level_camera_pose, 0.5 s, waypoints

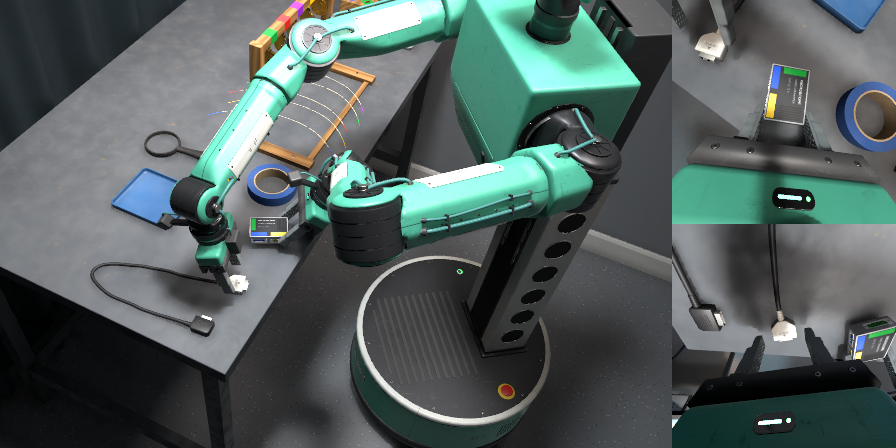R -117 1072 789, 26 97 -3, 10 0 100, 59. L -19 1083 922, -60 80 -4, -6 0 100, 55. Camera 1115, 6 75 66, 100 -8 0
R471768447526597497510500600059 L495771480440580496494500600055

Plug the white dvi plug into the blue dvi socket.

R473774447 L495771480440580496494500600045
